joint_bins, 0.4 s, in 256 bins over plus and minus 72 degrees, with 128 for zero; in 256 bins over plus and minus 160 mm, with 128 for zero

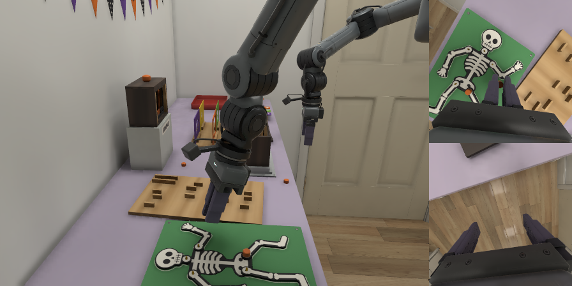R joints 71 4 -108 82 -68 -16 -47, 391 27 23, 0 1 -100, 57 -82 -1, 94. L joints -5 104 -56 102 -21 -13 -21, 240 669 70, 15 27 -95, 89 -46 0, 14. Torso joints 574. Base. Camera -149 1039 441, 66 -65 -37, -70 -71 -1

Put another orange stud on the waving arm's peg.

128 128 128 128 128 128 128 255 127 119 130 110 126 135 127 0 128 128 128 128
